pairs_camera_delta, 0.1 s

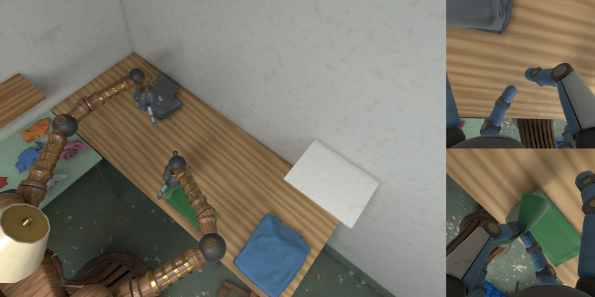R -261 180 1643, -19 38 90, 75 65 -12, 3, tips 0 -11 180, 116 0 177, 0 12 179, -116 0 177. L -415 -237 1795, 8 46 89, 97 -25 4, 28, tips 0 24 179, 146 0 157, 0 -23 178, -146 0 158. Base. Camera 2520, 6 -49 -87

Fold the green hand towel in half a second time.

R: position x=+6 y=+5 z=-1 rotation rx=+1.1 ry=-0.9 rz=+0.6 grip=-3 thumb thumb_x=+0 thumb_y=+32 thumb_z=-24 index index_x=+0 index_y=+0 index_z=+0 middle middle_x=+0 middle_y=-43 middle_z=-36 ring ring_x=+0 ring_y=+0 ring_z=+0 | L: position x=+0 y=+0 z=+0 grip=+1 thumb thumb_x=+0 thumb_y=+1 thumb_z=+0 index index_x=+0 index_y=+0 index_z=+0 middle middle_x=+0 middle_y=+0 middle_z=+0 ring ring_x=+0 ring_y=+0 ring_z=+0 | base forward=+0 left=+0 turn_left=+0.0
